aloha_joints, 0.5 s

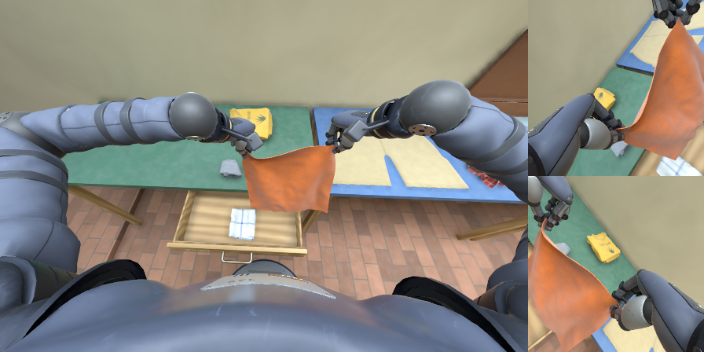R joints 66 59 -55 137 64 -84 48, 429 -166 1170, 1 1 -100, 92 40 1, 0, tips 14 44 122, 21 55 125, 4 55 124, -12 51 122, -28 53 109. L joints 80 43 -79 133 54 -82 65, 431 72 1138, 1 0 -100, -91 41 -1, 0, tips 14 -40 126, 22 -50 126, 4 -51 126, -13 -47 122, -27 -49 109. Torso joints 827. Base. Head 3 58. Camera 113 3 1524, 53 3 -85, 5 -100 0
[1.404, 0.751, -1.381, 2.325, 0.945, -1.427, 1.142, 0.00, 0.014, -0.040, 0.126, 0.022, -0.050, 0.126, 0.004, -0.051, 0.126, -0.013, -0.047, 0.122, -0.027, -0.049, 0.109, 1.151, 1.026, -0.954, 2.383, 1.114, -1.460, 0.831, 0.00, 0.014, 0.044, 0.122, 0.021, 0.055, 0.125, 0.004, 0.055, 0.124, -0.012, 0.051, 0.122, -0.028, 0.053, 0.109, 0.827, 0.000, 0.000, 0.000, 0.052, 1.014]

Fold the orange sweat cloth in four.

[1.402, 0.750, -1.381, 2.316, 0.948, -1.422, 1.135, 0.00, 0.016, -0.058, 0.119, 0.020, -0.041, 0.122, 0.004, -0.046, 0.124, -0.013, -0.048, 0.122, -0.027, -0.049, 0.109, 1.150, 1.023, -0.956, 2.373, 1.115, -1.458, 0.825, 0.00, 0.016, 0.050, 0.120, 0.020, 0.049, 0.123, 0.004, 0.053, 0.124, -0.012, 0.051, 0.122, -0.028, 0.054, 0.109, 0.827, 0.001, 0.000, 0.000, 0.049, 1.014]
